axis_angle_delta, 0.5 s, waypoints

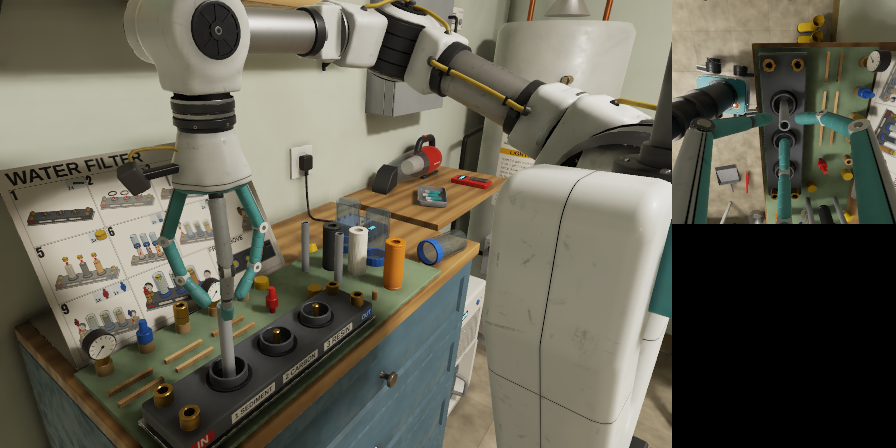R 361 149 156, 2 -3 -100, 92 -39 3, 33, tips 0 -23 199, 20 12 199, -20 12 199. Base. Camera -37 363 433, 66 -65 -38, -70 -71 2

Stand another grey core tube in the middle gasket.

position: 6.7 -18.2 0.1; rotation: 0.87 0.48 -0.05 1.0; gripper: 3.4; thumb: 0.0 0.0 0.0; index: 0.0 0.1 0.0; middle: 0.0 0.1 0.0
base: 0.0 0.0 0.0
